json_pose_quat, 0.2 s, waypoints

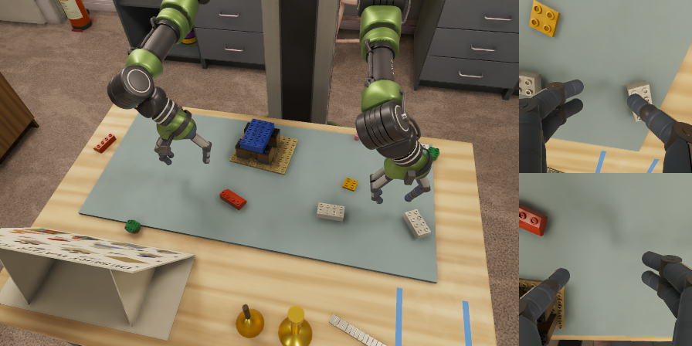R 539 -171 96, 0 0 -100, 12 -99 0, 78, tips 0 -48 145, 12 47 146, -12 47 146. L 542 335 84, -1 -1 -100, -12 99 -1, 47, tips 0 33 146, 12 -32 147, -12 -32 147. Base. Camera 1065 198 816, -57 -20 -80, -24 97 -6
{"right": {"position": [0.539, -0.171, 0.096], "rotation": [0.000, -0.998, -0.062, 0.000], "gripper": 0.078, "thumb": [0.000, -0.048, 0.145], "index": [0.012, 0.047, 0.146], "middle": [-0.012, 0.047, 0.146]}, "left": {"position": [0.542, 0.335, 0.084], "rotation": [0.003, 0.062, -0.998, 0.004], "gripper": 0.047, "thumb": [0.000, 0.033, 0.146], "index": [0.012, -0.032, 0.147], "middle": [-0.012, -0.032, 0.147]}, "base": [0.000, 0.000, 0.000]}

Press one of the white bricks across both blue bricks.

{"right": {"position": [0.538, -0.170, 0.096], "rotation": [0.000, -0.998, -0.059, -0.001], "gripper": 0.079}, "left": {"position": [0.560, 0.385, 0.073], "rotation": [0.002, 0.190, -0.982, 0.000], "gripper": 0.046, "thumb": [0.000, 0.032, 0.146]}, "base": [0.001, 0.000, 0.000]}
